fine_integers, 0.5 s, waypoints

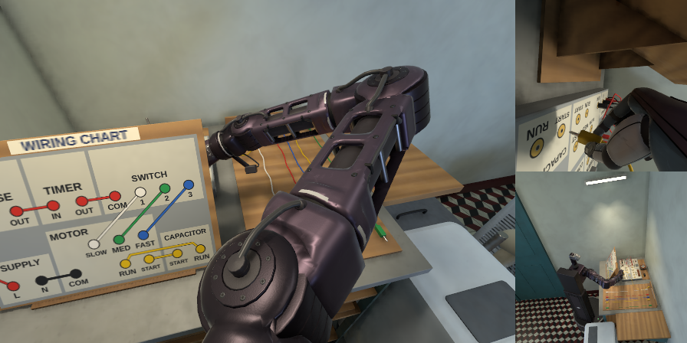R 314 -493 91, 61 -43 -67, 61 79 6, 2, tips 14 29 104, 13 50 105, 5 37 54, -9 36 48, -18 34 44. Base. Head -80 42. Camera 64 -86 484, 13 -73 -67, -98 -17 0
31375,-49322,9087,7821,21871,-2726,165,1396,2909,10415,1323,4954,10517,515,3713,5382,-856,3588,4807,-1796,3445,4378,0,0,0,-13961,7337

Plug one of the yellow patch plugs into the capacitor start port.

32036,-49057,8487,7288,21124,-3210,0,1469,3565,10213,1422,4322,10313,510,3711,5378,-906,3613,4772,-1793,3478,4378,13,11,2,-13955,7337
